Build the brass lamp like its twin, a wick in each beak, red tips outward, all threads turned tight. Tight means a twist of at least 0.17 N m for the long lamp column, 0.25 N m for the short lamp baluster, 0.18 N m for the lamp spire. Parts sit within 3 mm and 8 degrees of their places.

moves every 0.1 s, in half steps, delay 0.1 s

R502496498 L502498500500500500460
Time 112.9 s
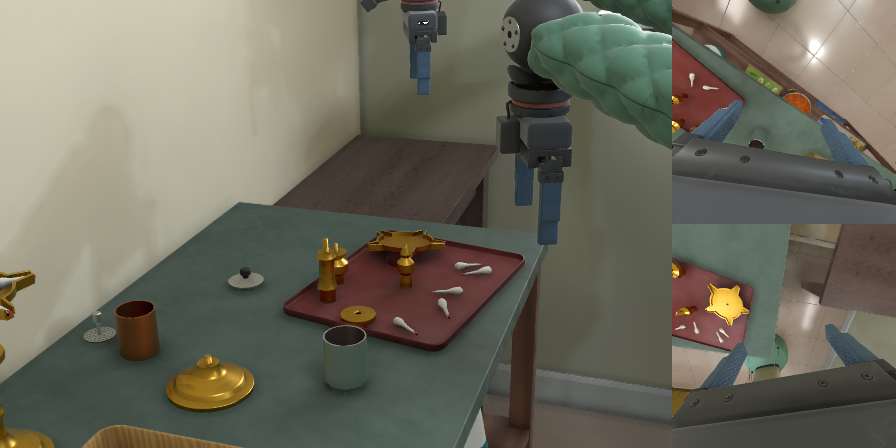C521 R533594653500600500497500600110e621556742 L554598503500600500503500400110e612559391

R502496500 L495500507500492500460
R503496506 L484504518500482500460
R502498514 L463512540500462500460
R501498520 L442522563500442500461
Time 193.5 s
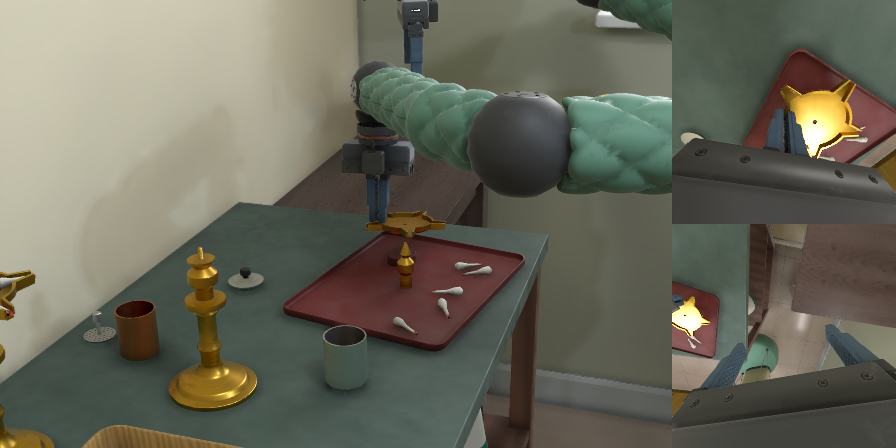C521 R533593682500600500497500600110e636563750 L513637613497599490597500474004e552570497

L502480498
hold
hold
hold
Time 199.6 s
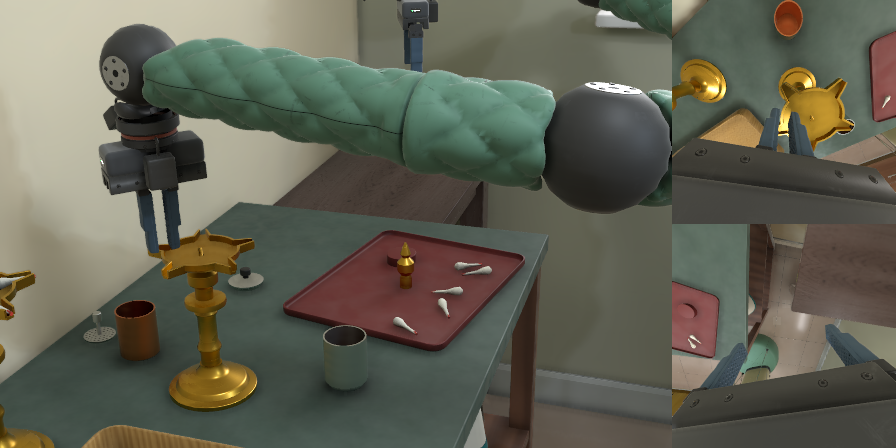C521 R533594682500600500497500600110e637564750 L447601509501600501590499543031e563557454

L571486563500462500500
L588518578500454500500
L593534584500450500500
L595540588500450500500
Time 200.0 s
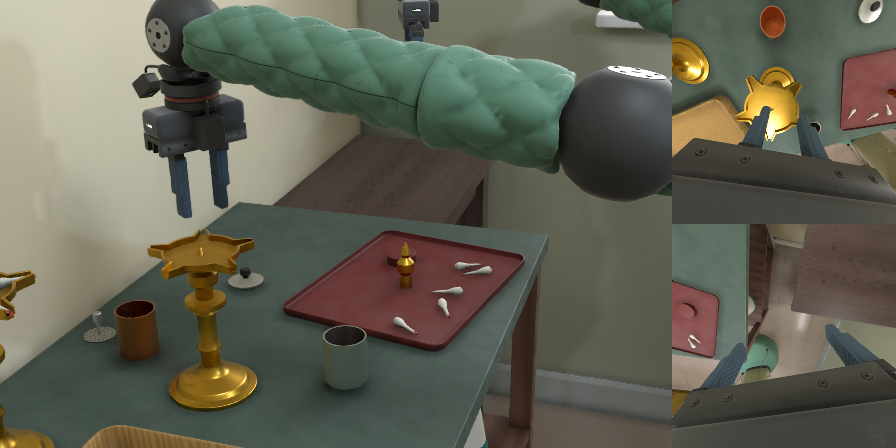C521 R533594682500600500497500600110e637564750 L462599522500600500576500565038e566556447

L595538586502450500500
L597538589502450498500e495508509
L597538587502450498500e490506518
L595536586500452500500e487512522
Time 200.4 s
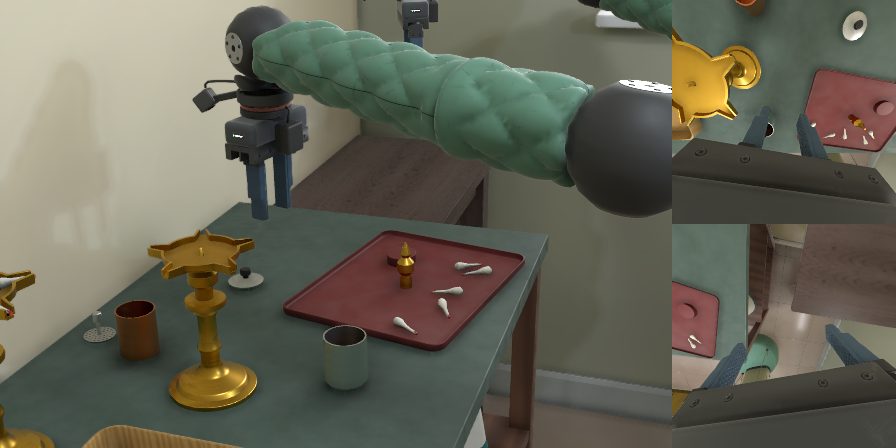C521 R533594683500600500497500600110e637564750 L483608542500600500545500589038e566556445

L597538587500450500500e484514529
L595538588502450498500
L593538588502450498500
L593536584500450500500
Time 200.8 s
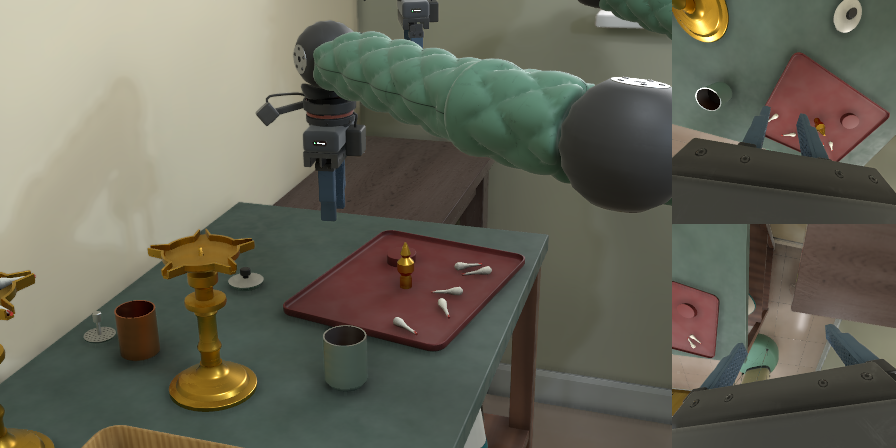C521 R533594683500600500497500600110e637564750 L501616559500600500515500599038e564558449

L593536584500452500500
L586542577500456500500
L569548561502464500500
L546550540502476500500
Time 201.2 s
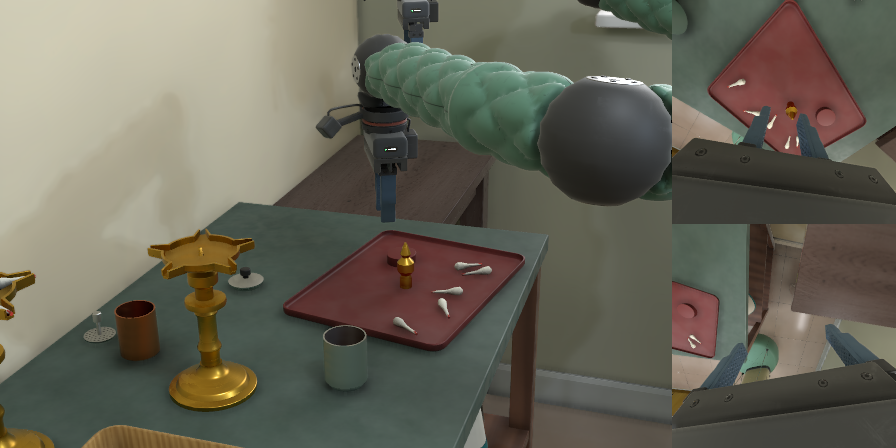C521 R533594683500600500497500600110e637564750 L518624575499600500483500598038e561560457

L520544515
L507528503500496498500
hold
L504498497500500500500
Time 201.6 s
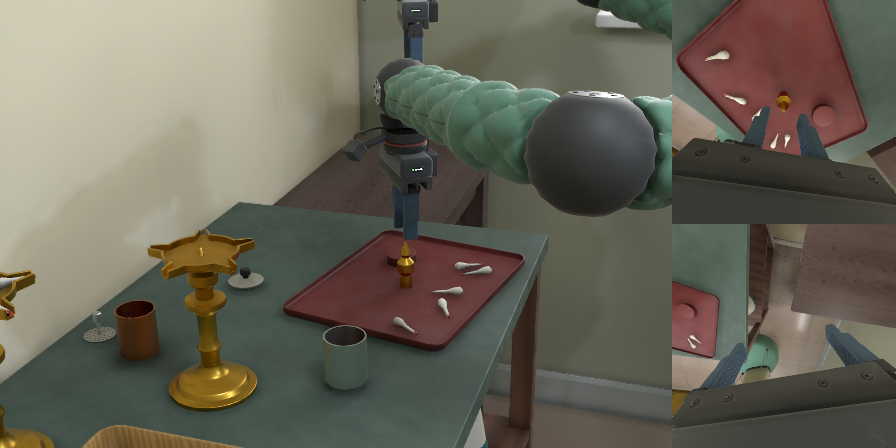C521 R532594682500600500497500600110e636564750 L522633579500600500474500597038e560563459

L504496497
hold
L500510498
L500532498
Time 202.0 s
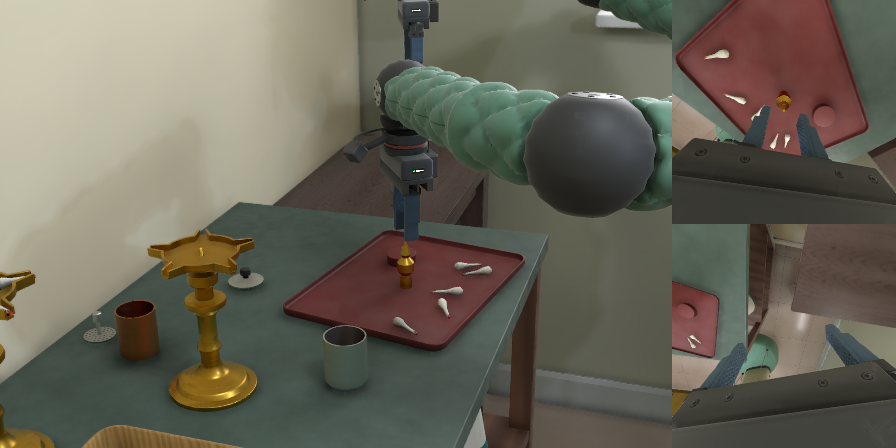C521 R533594683500600500497500600110e637564750 L522633579500600500475500597038e560563459

L502556498e492532513
L502568498
L502562498
L504548497
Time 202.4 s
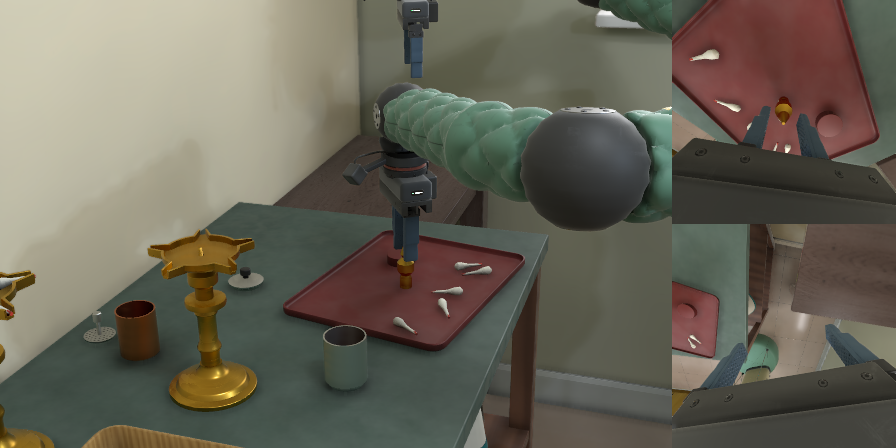C521 R533594682500600500497500600110e637563750 L522645579500600500475500597038e559569459

L502526498
hold
hold
L504498499500500500462
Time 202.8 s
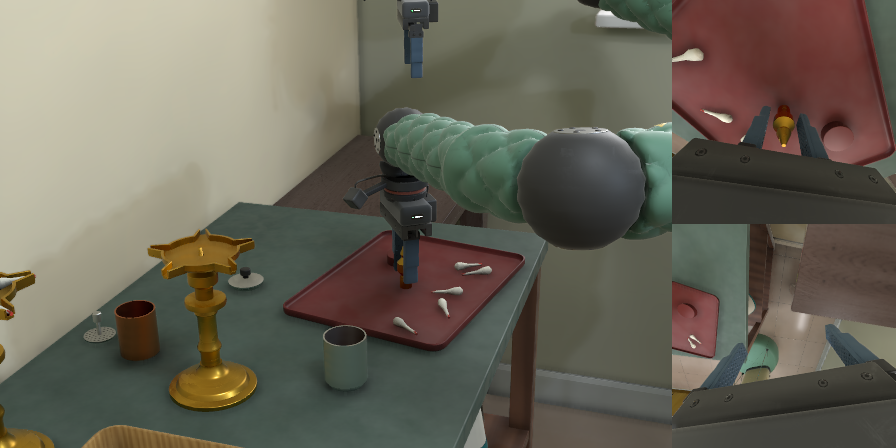C521 R533594682500600500497500600110e637563750 L522650579500600500475500597038e559571460

L502498498
L502498498
hold
hold
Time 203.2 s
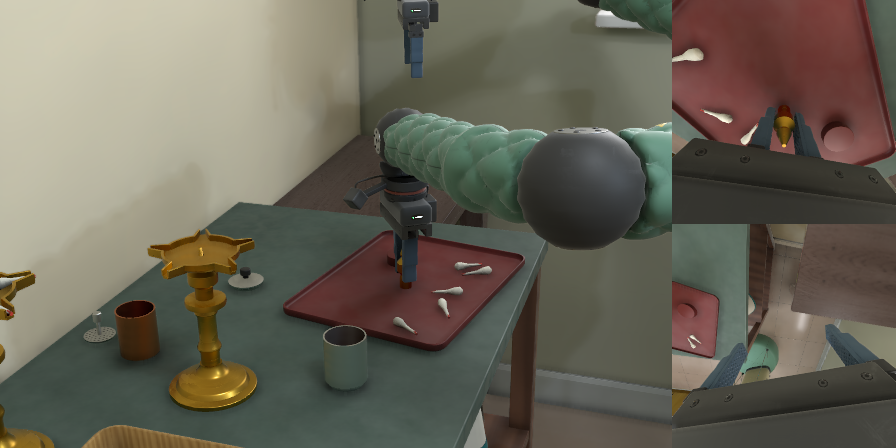C521 R533594682500600500497500600110e637563750 L522650579500600500475500597025e559571460

hold
L502484498
L502468498
L502446500
L504432499
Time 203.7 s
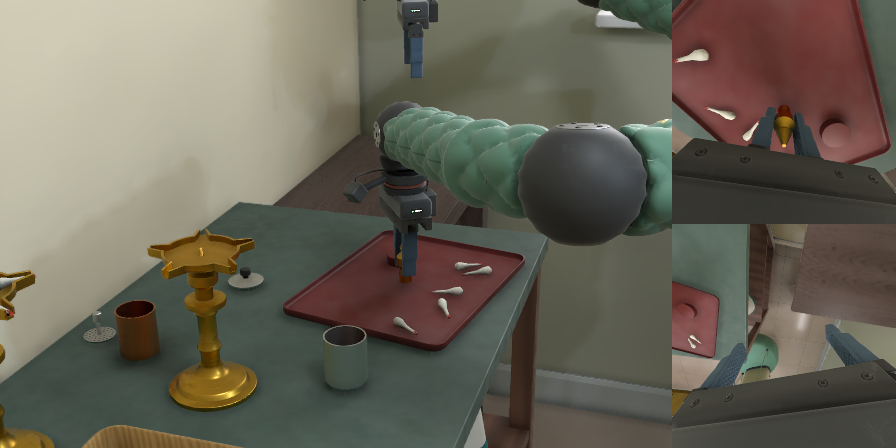C521 R533594682500600500497500600110e637563750 L522645579500600500475500597025e559569459

L502438498
L502460498
L502480498
hold
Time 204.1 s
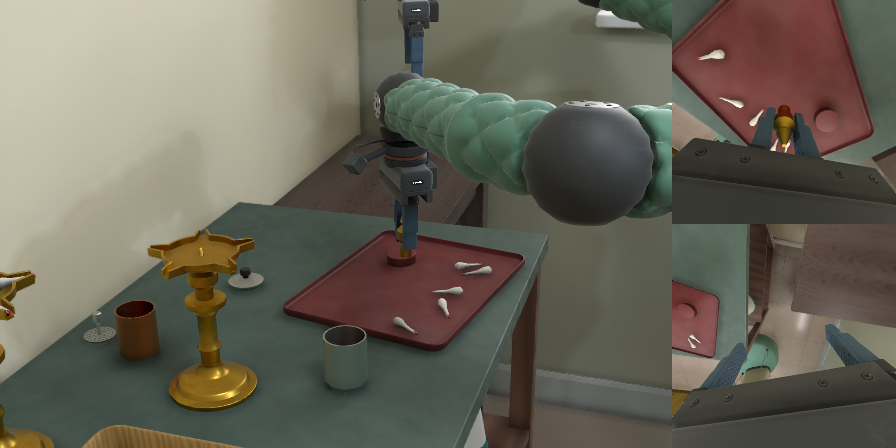C521 R533594682500600500497500600110e637563750 L522636579500600500475500597025e560565459

hold
hold
L502476498
L497456492502496500500
L478436475502480500500e507472491
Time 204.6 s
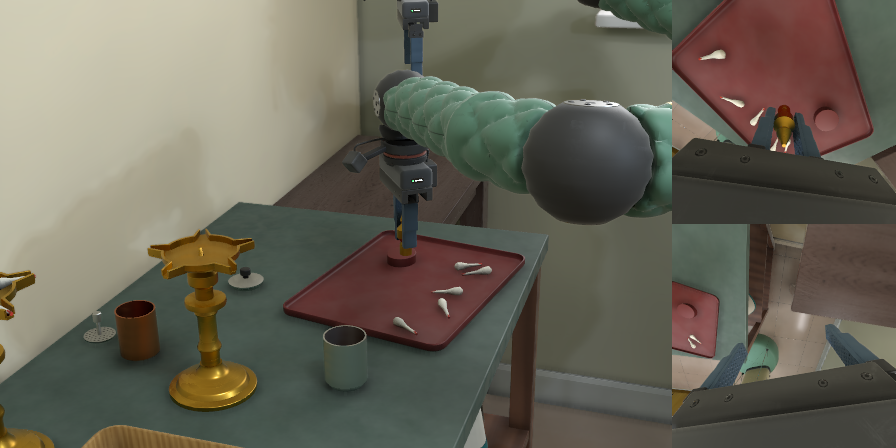C521 R533594682500600500497500600110e637563750 L522634579500600500475500597025e560563458

L459428451500460500500
L435430428500440500500
L419442414500426500500
L412452407500422500500
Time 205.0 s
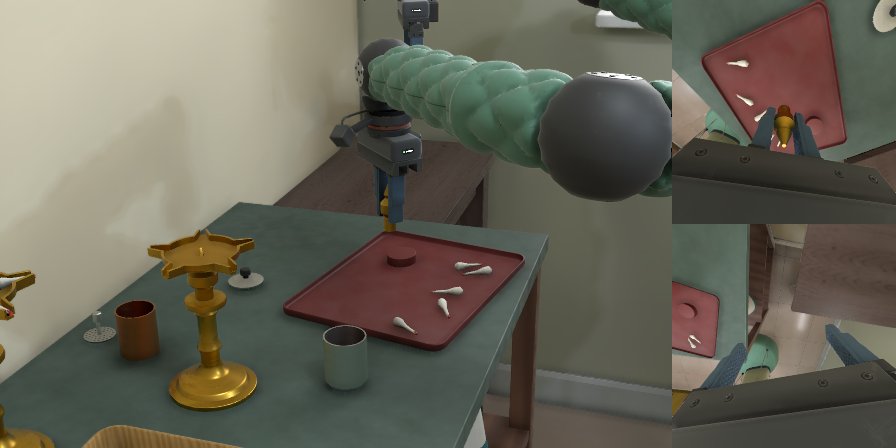C521 R533594682500600500497500600110e637563750 L512621568500600501445500584025e564556451

L412452407500420500500
L414452407498420500500
L416450409498422500500
L414450409500422502500
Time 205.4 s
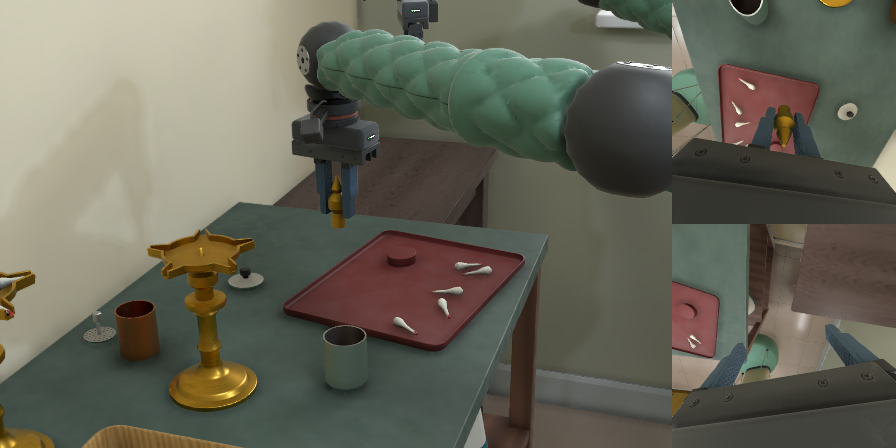C521 R533594682500600500497500600110e637563750 L493611549501600500409500541025e567552445

L412450405500420502500e501482506
L414450405500420500500
L414450409500422500500
L414454409498422500500
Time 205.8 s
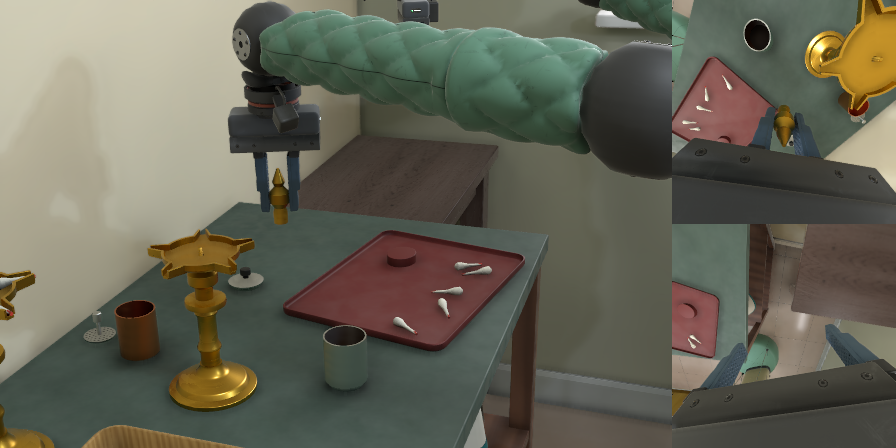C521 R533594682500600500497500600110e637564750 L475602530501600501401501484025e569547444

L419456414498426500500
L435472428500438502500
L452496446500454502500
L473518467498472502500
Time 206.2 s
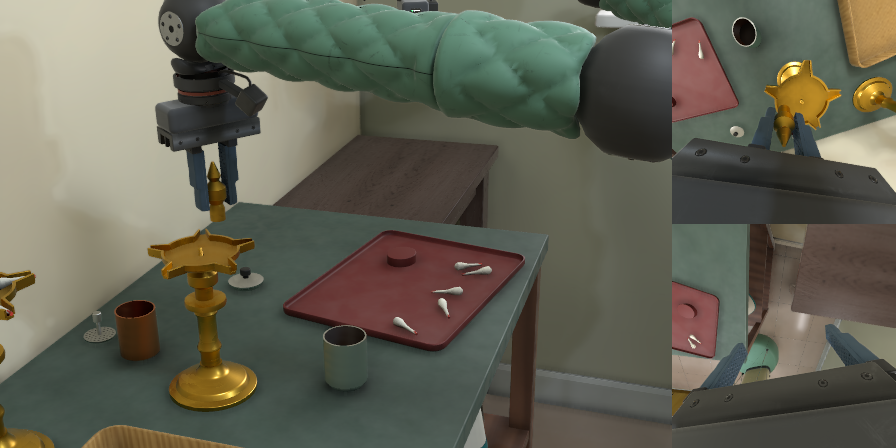C521 R533594682500600500497500600110e637564750 L459595514500600501420501440025e568546447

L490528487
L502520498
hold
hold
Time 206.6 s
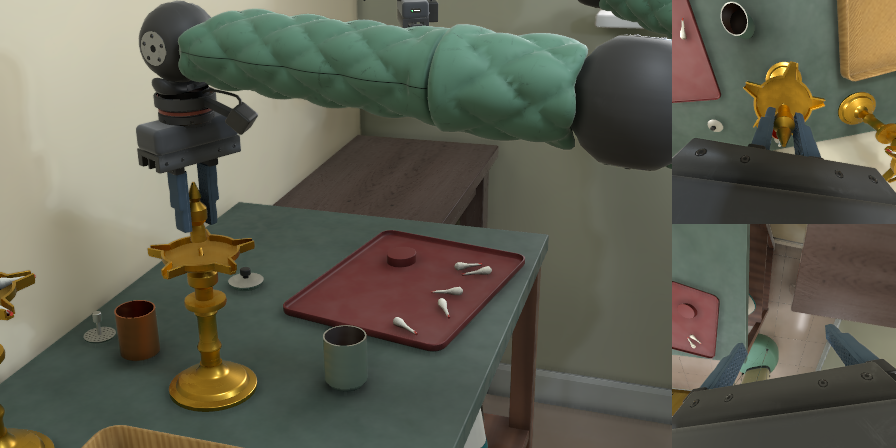C521 R533594682500600500497500600110e637564750 L456600512500600500425500433025e567548447

hold
hold
L502502498
L502506498500500498500
L502508498
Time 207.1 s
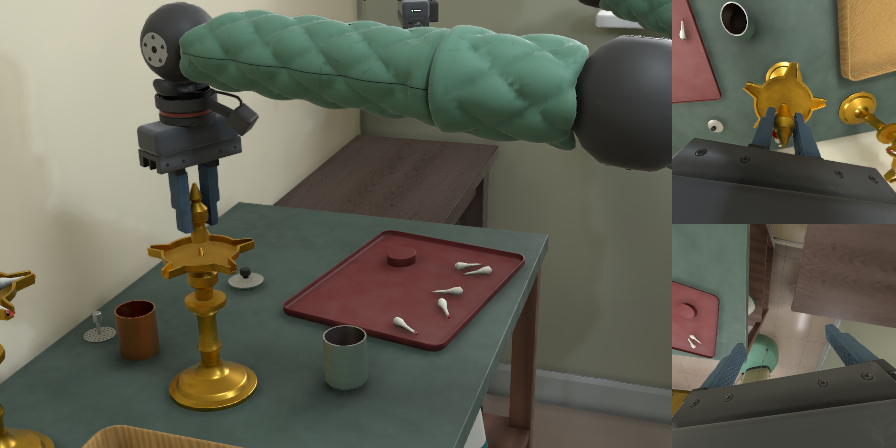C521 R533594682500600500497500600110e637564750 L456601512500600500425500434025e567548448

L502508500
L504508499
L504508499
L504508497
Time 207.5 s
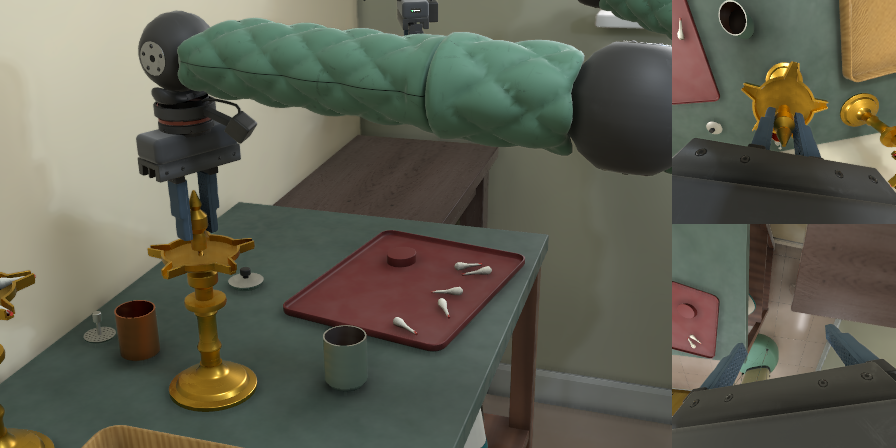C521 R533594682500600500497500600110e637564750 L456603512500600500425500434025e567549448

L502508498
L502508498
L504496497
hold
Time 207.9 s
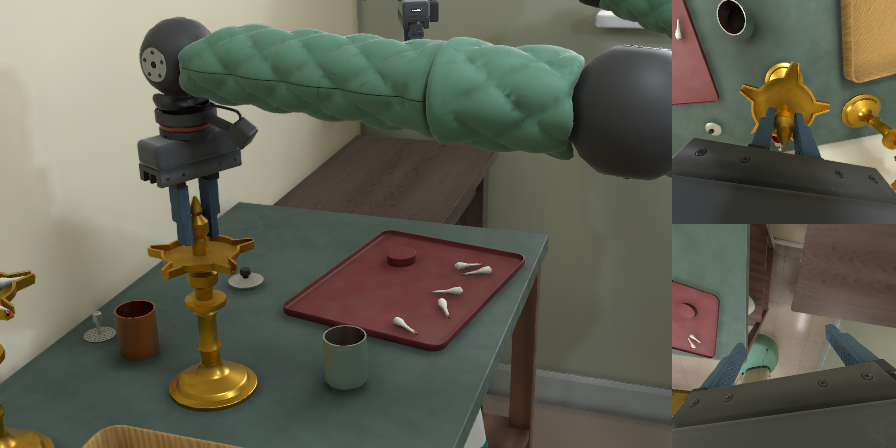C521 R533593682500600500497500600110e637564750 L456604512500600500425500434025e567550448

L502496500
hold
hold
hold
